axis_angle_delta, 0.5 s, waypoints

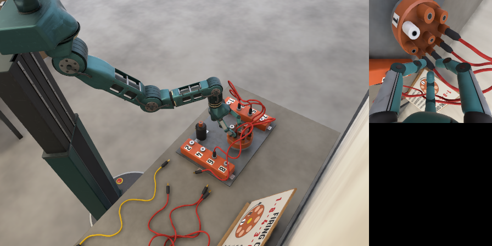R 647 -18 158, 52 -47 -71, 52 -48 70, 25, tips 0 -19 153, 18 11 151, -18 11 152. Base. Camera 455 -794 1180, -2 64 -77, 100 -6 -8

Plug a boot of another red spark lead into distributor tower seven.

position: 0.0 0.0 0.0; gripper: 0.0; thumb: 0.0 -0.2 0.0; index: -2.0 -1.1 -1.0; middle: 2.0 -1.2 -1.1
base: 0.0 0.0 0.0
